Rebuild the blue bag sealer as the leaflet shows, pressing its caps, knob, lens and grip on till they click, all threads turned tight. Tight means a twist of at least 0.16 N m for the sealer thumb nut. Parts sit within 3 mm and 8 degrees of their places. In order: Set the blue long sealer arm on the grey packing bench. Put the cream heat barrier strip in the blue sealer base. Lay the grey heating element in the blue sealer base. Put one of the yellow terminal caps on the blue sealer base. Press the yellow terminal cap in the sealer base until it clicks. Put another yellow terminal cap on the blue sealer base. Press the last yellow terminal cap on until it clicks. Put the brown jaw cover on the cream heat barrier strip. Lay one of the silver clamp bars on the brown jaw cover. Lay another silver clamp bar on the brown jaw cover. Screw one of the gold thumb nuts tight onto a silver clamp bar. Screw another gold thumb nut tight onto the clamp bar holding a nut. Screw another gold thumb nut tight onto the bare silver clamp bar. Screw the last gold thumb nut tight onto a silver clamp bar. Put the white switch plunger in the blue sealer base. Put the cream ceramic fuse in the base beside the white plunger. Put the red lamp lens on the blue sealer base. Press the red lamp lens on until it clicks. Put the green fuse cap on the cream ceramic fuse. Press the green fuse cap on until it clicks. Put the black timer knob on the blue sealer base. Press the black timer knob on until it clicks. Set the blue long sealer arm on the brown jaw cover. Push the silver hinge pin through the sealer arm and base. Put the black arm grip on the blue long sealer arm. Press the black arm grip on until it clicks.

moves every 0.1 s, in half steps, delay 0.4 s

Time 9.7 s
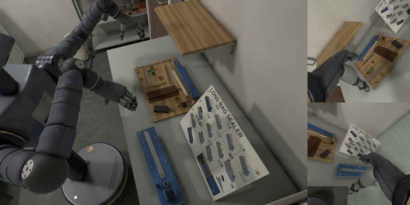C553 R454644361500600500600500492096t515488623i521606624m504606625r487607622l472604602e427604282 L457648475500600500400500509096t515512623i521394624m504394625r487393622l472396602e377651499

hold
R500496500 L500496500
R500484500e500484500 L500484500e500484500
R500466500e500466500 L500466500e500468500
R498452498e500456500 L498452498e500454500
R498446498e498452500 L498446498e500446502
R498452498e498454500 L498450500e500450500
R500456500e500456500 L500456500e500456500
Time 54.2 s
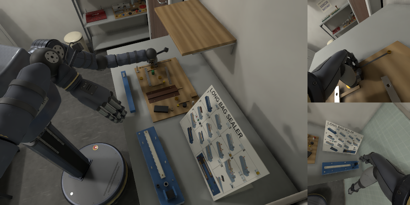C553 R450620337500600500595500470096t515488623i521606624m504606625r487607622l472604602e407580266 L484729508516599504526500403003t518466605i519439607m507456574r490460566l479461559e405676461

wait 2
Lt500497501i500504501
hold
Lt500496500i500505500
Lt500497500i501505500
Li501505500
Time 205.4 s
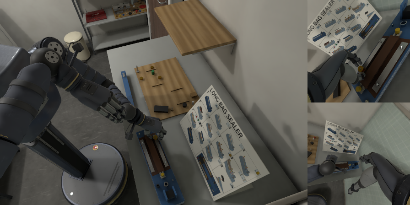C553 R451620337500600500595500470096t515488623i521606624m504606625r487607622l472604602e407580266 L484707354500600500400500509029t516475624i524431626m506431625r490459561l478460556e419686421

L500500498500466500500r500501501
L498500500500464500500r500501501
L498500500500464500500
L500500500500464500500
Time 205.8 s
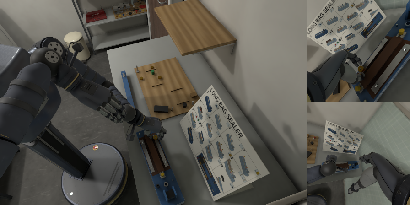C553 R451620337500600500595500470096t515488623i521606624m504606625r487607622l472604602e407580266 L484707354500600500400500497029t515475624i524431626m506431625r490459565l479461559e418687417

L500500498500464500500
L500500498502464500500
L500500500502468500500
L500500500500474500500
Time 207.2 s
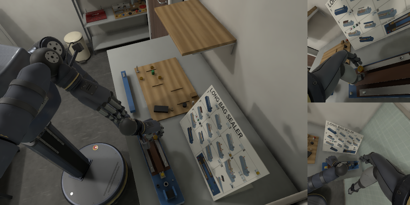C553 R451620337500600500595500470096t515488623i521606624m504606625r487607622l472604602e407580266 L484707353500600500418500443029t515475624i524431626m506431625r490460566l479461559e417686400

Lt500496500i500504500m500504500
L500502500t500496500i499499500m500504500
Lt500499500i499501500m500501500
Lt501488497i498507498m500505498r500500499l500500499
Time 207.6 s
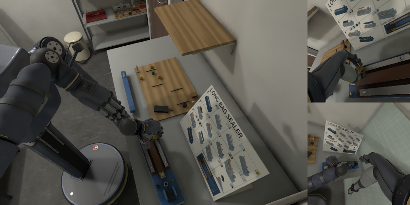C553 R451620337500600500595500470096t515488623i521606624m504606625r487607622l472604602e407580266 L484707353500600500418500443019t515471624i524438626m506436625r490460566l479461559e417686400

Lt502477491i498513495m499510495r500500497l500500497
Lt503470487i498516494m499514493l501500497
Lr500500497
Lt502479492i498512496m500511496r500500497l501499498
Lt501478492i497513496l501499498
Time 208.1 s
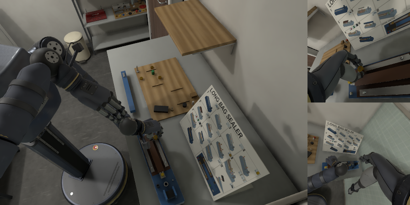C553 R451620337500600500595500470096t515488623i521606624m504606625r487607622l472604602e407580266 L484707353500600500418500443015t515469624i523439625m506438625r490460565l478461559e417686400

Lt501475490i497514495m500513495r500500497l500500498
Ll500500498
L500500502500508500500r500499497l500500498
L500500502500522500500l500499498e504502528
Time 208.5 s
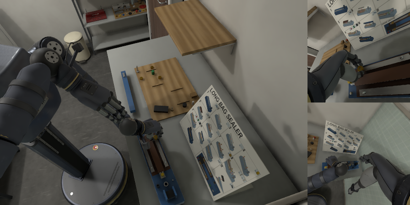C553 R451620337500600500595500470096t515488623i521606624m504606625r487607622l472604602e407580266 L484707353500600500418500443014t516467624i524439625m506438625r490460561l479460555e417686400

L500500502500534500500t501477491i497513495m499511495r499499498
L500500502500538500500t500474490i497514495m499512495r499499498l500499499
L500500502500538500500t499471488i497516494m499512494l500499499
L500500502500538500500r500499499
L500500500500538500500i498518493r500498499
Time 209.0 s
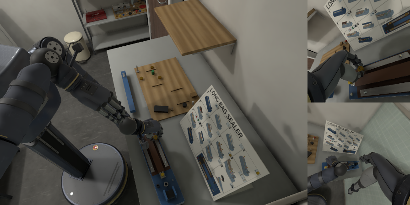C553 R451620337500600500595500470096t515488623i521606624m504606625r487607622l472604602e407580266 L484707353500600500414500449013t517468624i524439625m506439625r491459558l479460552e418687403

L500500500498538500500t498472488
L500500500498538500500m501509496
L502498500500538500500
L502498498500530500500
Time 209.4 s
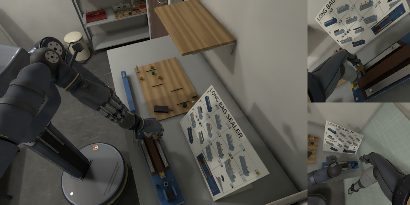C553 R451620337500600500595500470096t515488623i521606624m504606625r487607622l472604602e407580266 L484707354500600501402500478013t517467624i523438626m505442624r490458556l478458551e418687413

L502498498500516500500
L501498496t495472488m500507496
hold
hold
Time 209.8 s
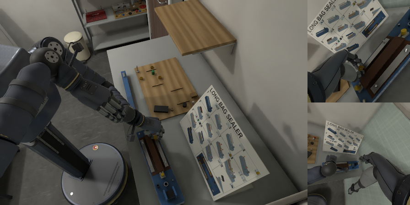C553 R451620337500600500595500470096t515488623i521606624m504606625r487607622l472604602e407580266 L484707354500600501400500505011t518467624i526439626m505443624r490457556l478458551e418686420

hold
Lt497486495i497509497m501504498
Lt501500500i500501500m501500500
Lt500501500i500499500m500498500
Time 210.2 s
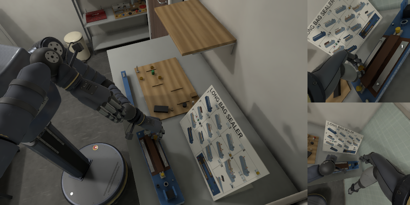C553 R451620337500600500595500470096t515488623i521606624m504606625r487607622l472604602e407580266 L484707354500600501400500509012t519467624i525438626m505443624r490457556l478458551e418686421

Lt499502500i500498500m500497500
Lt499503500i500496500m499496500
Lt499507500i500494500m500492501r500501502l500501501
Lt497507500i499495500m501491501r500504503l501503503
Lt497504500r500501505l500501504
Lm501498500r500501504l500501503
Lr500499505
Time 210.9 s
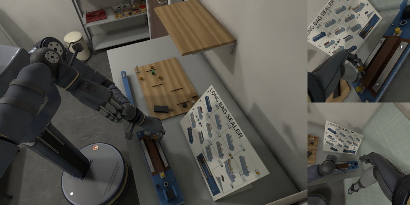C553 R451620337500600500595500470096t515488623i521606624m504606625r487607622l472604602e407580266 L484707354500600500400500509019t519471624i526435626m505438624r490457556l478458551e419686421

L500500500500494500500t499499500l500500503
L500500500500486500500i499501499r500500503
L500500500500478500500t499499500r500500502l500499503e501502484
L500500500500470500500l501500502
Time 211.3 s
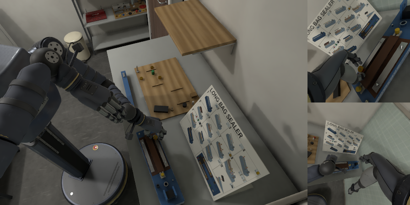C553 R451620337500600500595500470096t515488623i521606624m504606625r487607622l472604602e407580266 L484707354500600500400500509030t516476624i524431626m506431625r490459561l478460555e419686421

L500500500500466500500r500501501
L498500498500464500500r500501501
L498500500500464500500l500501501
L500502500500464500500
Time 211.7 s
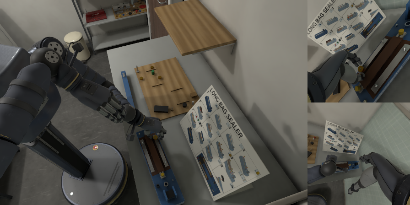C553 R451620337500600500595500470096t515488623i521606624m504606625r487607622l472604602e407580266 L484707354500600500400500500029t515475624i524432625m506431625r490459565l478460558e418687418

L500502500500464500500
L500500498502464500500t501500500
L500500498502468500500
L500500498500472500500
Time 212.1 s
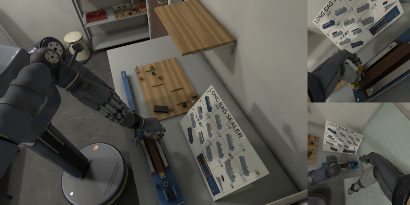C553 R451620337500600500595500470096t515488623i521606624m504606625r487607622l472604602e407580266 L484707354500600500403500474029t515475624i523432625m506431625r490460566l479461559e418687411

L500500500500480500500
hold
hold
hold
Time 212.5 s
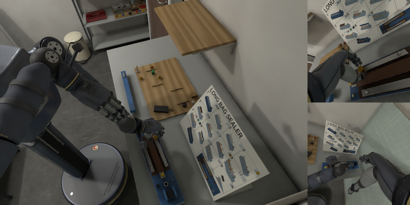C553 R451620337500600500595500470096t515488623i521606624m504606625r487607622l472604602e407580266 L484707353500600500414500448028t515475624i523432625m506431625r490460566l478461560e417687401

hold
Lt500496500i500502500m500503500
Li500503500m500504500
Lt500496500m500504500
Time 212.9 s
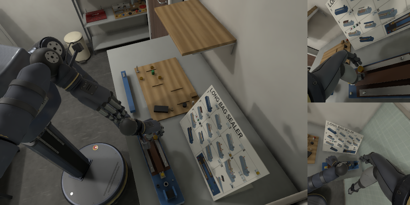C553 R451620337500600500595500470096t515488623i521606624m504606625r487607622l472604602e407580266 L484707353500600500418500443028t515475624i523432625m506431625r490460566l478461560e417687400

Lt500496500i500503500m500504500
Lt500496500i500503500m500504500
Lt500496500i500503500m500504500
Lt500501500i500503500m500499500
Li500504501
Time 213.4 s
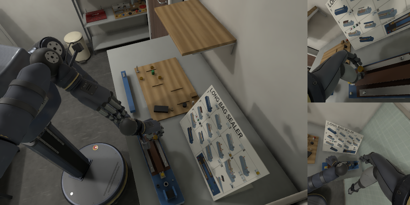C553 R451620337500600500595500470096t515488623i521606624m504606625r487607622l472604602e407580266 L484707353500600500418500443021t515471624i523435625m506435625r490460566l478461560e417687400

L500502500t500498499i500499500m500501499
Lt501486496i499504498m500507498r500500499l501500498
Lt501480494i499507497m500510497r500500497
Lt501480493i499508497l501499497
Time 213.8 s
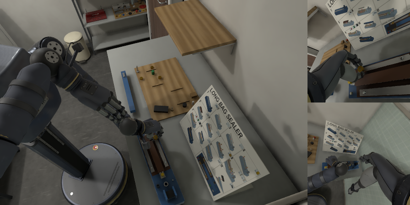C553 R451620337500600500595500470096t515488623i521606624m504606625r487607622l472604602e407580266 L484707353500600500418500443018t515470625i524438625m506437625r490460566l478461560e417687400

Lt501478492i499509497m500511495r500500497
Lr500500497l501500497
Lm499511495r500500497l500500498
Lr500500497l500500498
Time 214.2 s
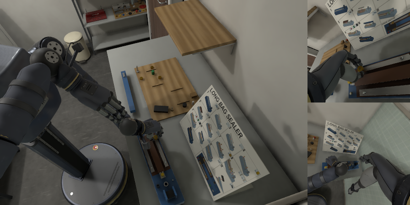C553 R451620337500600500595500470096t515488623i521606624m504606625r487607622l472604602e407580266 L484707353500600500418500443015t516468624i524439625m506438625r490460564l479461558e417687400

Lr500500497l500500498
L500500500500502500500
L500500502500508500500r500499498l500499498
L500500502500516500500
L500500502500520500500
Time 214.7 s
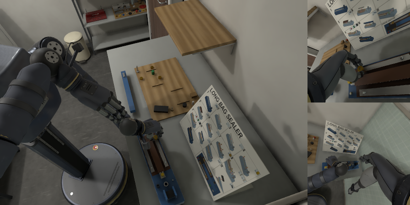C553 R451620337500600500595500470096t515488623i521606624m504606625r487607622l472604602e407580266 L484707353500600500418500443014t516467624i524439625m506438625r490460560l479460554e417687400

L500500502500522500500t501476491i498510497m500512495r499499499l500499499e504500528
L500500502500520500500t500473489i498512496m500513494
L500500502500520500500t500470487i497514495m500514493r500499499l500499499
L500500502500522500500t499470487r500499499
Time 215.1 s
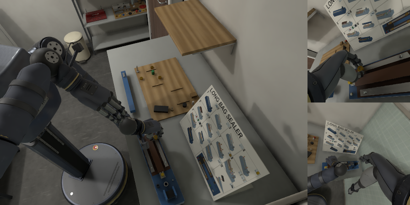C553 R451620337500600500595500470096t515488623i521606624m504606625r487607622l472604602e407580266 L484707353500600500414500450014t517467624i524439625m506439625r490459558l479459552e417687403

L500500502500522500500t498470487r500498499
L500500502500520500500t496470487
L500500502498520500500
L500500500498522500500
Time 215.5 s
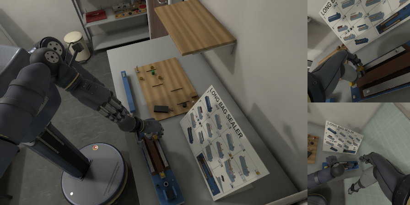C553 R451620337500600500595500470096t515488623i521606624m504606625r487607622l472604602e407580266 L484707354500600500407500463013t520467624i523438625m507439624r490458557l478458551e418687408

L500500500500520500500t494471487
L500500500500512500500
L500500500500506500500t492471487m499513494
hold
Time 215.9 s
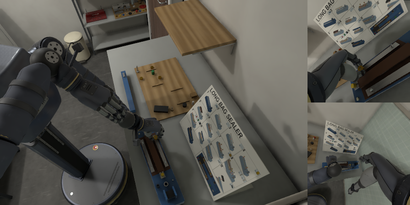C553 R451620337500600500595500470096t515488623i521606624m504606625r487607622l472604602e407580266 L484707354500600500403500476013t521467624i523438625m507440624r490457556l478458551e418687411

hold
L502500500
Lt492471486i499516494
Lt498472487
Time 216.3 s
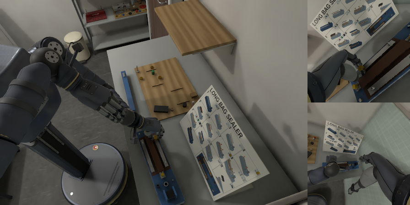C553 R451620337500600500595500470096t515488623i521606624m504606625r487607622l472604602e407580266 L484707354500600500401500485013t521467624i523437625m506440624r490457556l478458551e418687414

hold
Lt502478492i498511497m499509496
Lt500492498i499504499m500503499
Lt500501500i500499500m500499500
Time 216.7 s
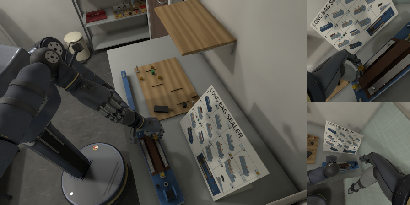C553 R451620337500600500595500470096t515488623i521606624m504606625r487607622l472604602e407580266 L484707354500600500401500485012t511466623i524437625m506441624r490457556l478458551e418687414

Lt500502500i500498500m500497500
Lt500502500i500497500m500496500
Lt500503500i500496500m500496500
Lt502506500i500496500m500494500r500502504l501502502
Lt503507500r500501503l500501503
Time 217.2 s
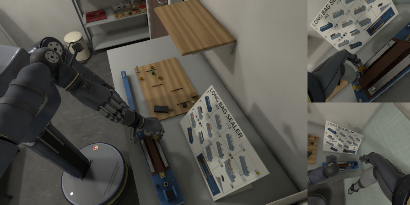C553 R451620337500600500595500470096t515488623i521606624m504606625r487607622l472604602e407580266 L484707354500600500401500485016t512469624i524436625m506439624r490457556l478458551e418687414

Lt504508501m500497501r500502507l500502506
L498500500t504506501m500498501r500500504
L498500500500498500500r500500504l500500502
L498500500500492500500r500500502l501500502
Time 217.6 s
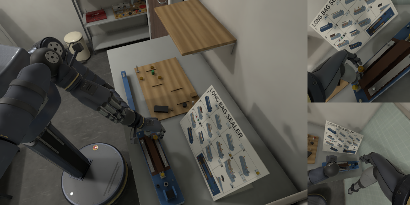C553 R451620337500600500595500470096t515488623i521606624m504606625r487607622l472604602e407580266 L484707354500600500401500485026t513473624i524432625m506433624r490458559l478460553e418687414

L500500500500484500500r500500502
L500502498500478500500t501500500l501501502
L500502498500474500500t500499500r500501501
L500500498500472500500t500498500r500501501l500500501
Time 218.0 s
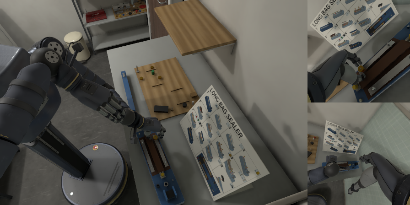C553 R451620337500600500595500470096t515488623i521606624m504606625r487607622l472604602e407580266 L484707354500600500401500483032t516478624i524431625m506431625r490459564l478460557e418687413

L500500498500472500500
L500502498500472500500t499498500
L500502498502472500500t499498500
L500500498502476500500e507494477
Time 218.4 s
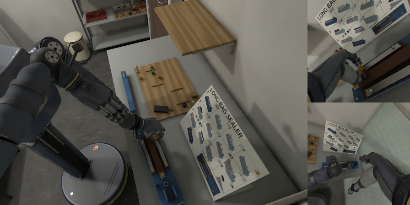C553 R451620337500600500595500470096t515488623i521606624m504606625r487607622l472604602e407580266 L484707354500600500406500465032t516478624i524431625m506431625r490460565l479461559e417687408

L500500500500480498500
L500502500500488498500
hold
hold
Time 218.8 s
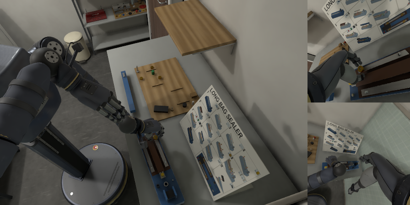C553 R450620337500600500595500470096t515488623i521606624m504606625r487607622l472604602e407580266 L484707353500600500415500448029t515475624i524431625m506431625r490460566l479461560e418687402

hold
hold
Lt500495500i500505500m500505500
hold
